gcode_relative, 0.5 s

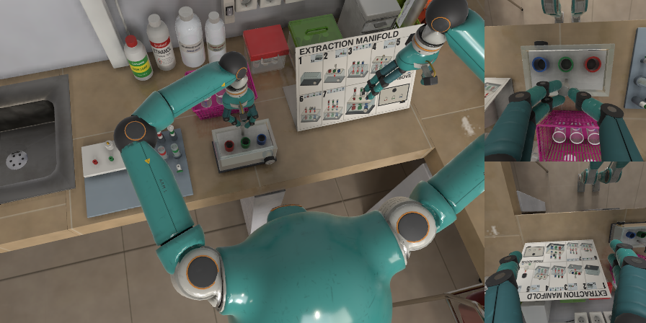R 386 -334 386, 0 1 -100, 0 100 1, 126, tips 0 -75 146, 12 74 147, -12 74 147. L 493 37 167, -14 -7 -99, 6 100 -8, 5, tips 0 12 145, 12 -13 147, -12 -7 145. Base. Camera -47 169 1156, 38 -10 -92, -23 -97 1

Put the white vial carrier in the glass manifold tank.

T2 G91 G1 X0.3 Y0.1 Z-60.5 A0.0 B0.4 C0.0 S0.0
